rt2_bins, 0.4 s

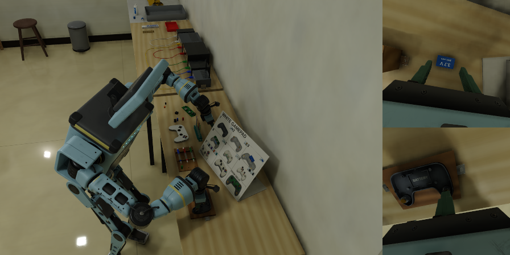R 522 -38 55, 0 0 -100, 55 -84 0, 0. L 388 579 53, 33 21 -92, 56 -83 1, 68. Base. Camera 834 -958 1364, -28 72 -64, 93 38 2

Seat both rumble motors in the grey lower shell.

0 128 128 112 128 128 128 255 128 128 128 128 128 128 98 128 128 128
